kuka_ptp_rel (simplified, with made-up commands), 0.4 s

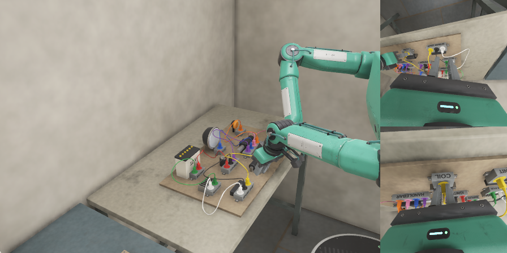R joints 99 -1 -130 105 -126 69 -49, 543 35 905, 57 -9 -82, 16 99 0, 11. L joints 112 70 -120 120 88 -56 9, 540 314 1054, 30 -25 -92, 65 76 0, 22. Torso joints 709. Base. Camera 468 1297 1740, 28 -84 -46, -96 -29 -6

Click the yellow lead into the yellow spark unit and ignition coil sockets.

R: PTP_REL {A1 0.02, A2 -0.01, A3 0.02, A4 -0.10, A5 0.34, A6 -0.06, A7 -0.29}
R: GRIP(23.2)
L: PTP_REL {A1 -0.02, A2 0.02, A3 -0.03, A4 0.07, A5 -0.10, A6 0.04, A7 0.08}
